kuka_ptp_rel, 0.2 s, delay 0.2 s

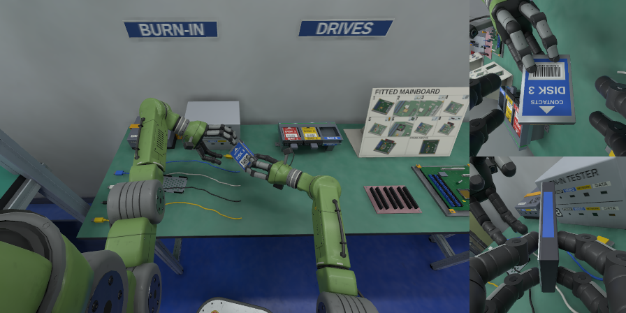R joints -3 -24 69 49 96 -75 62, 568 48 1005, 41 89 -20, 75 -45 -48, 8, tips 19 -11 146, 18 13 146, -18 12 146, -18 -13 146. L joints 18 11 73 14 114 -139 -24, 573 140 1046, 2 -86 -51, -25 49 -83, 82, tips 19 49 146, 18 -49 147, -18 -49 147, -18 49 147. Torso joints 730. Base. Camera 110 14 1573, 63 13 -76, 20 -98 0

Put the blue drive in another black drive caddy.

R: PTP_REL {A1 -0.11, A2 -0.04, A3 0.04, A4 0.04, A5 -0.12, A6 0.12, A7 0.02}
R: GRIP(0.0)
L: PTP_REL {A1 0.04, A2 -0.11, A3 0.02, A4 0.04, A5 0.03, A6 0.00, A7 -0.06}
L: GRIP(82.0)
